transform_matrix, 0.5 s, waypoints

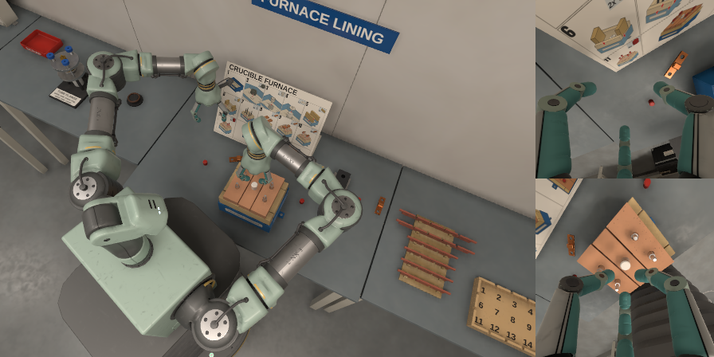R 422 33 1009, -1 2 -100, -84 -54 -1, 34, tips 0 -25 147, 22 12 147, -22 13 146. L 524 357 941, 0 0 -100, 29 -96 0, 90, tips 0 54 147, 46 -27 147, -46 -27 147. Base. Camera 57 -286 1953, 36 27 -89, 68 -73 6
right matrix: 0.540 -0.841 -0.007 0.422 -0.841 -0.540 0.021 0.033 -0.021 -0.005 -1.000 1.009; gripper: 0.034; thumb: 0.000 -0.025 0.147; index: 0.022 0.012 0.147; middle: -0.022 0.013 0.146
left matrix: 0.957 0.290 0.001 0.524 0.290 -0.957 0.001 0.357 0.001 -0.001 -1.000 0.941; gripper: 0.090; thumb: 0.000 0.054 0.147; index: 0.046 -0.027 0.147; middle: -0.046 -0.027 0.147
base: 0.000 0.000 0.000

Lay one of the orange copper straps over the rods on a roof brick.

right matrix: 0.541 -0.841 -0.009 0.422 -0.841 -0.541 0.020 0.033 -0.021 -0.003 -1.000 1.011; gripper: 0.035; index: 0.021 0.013 0.146; middle: -0.023 0.012 0.147
left matrix: 0.957 0.290 -0.001 0.525 0.290 -0.957 0.005 0.357 0.000 -0.005 -1.000 0.941; gripper: 0.091
base: 0.000 -0.001 0.012
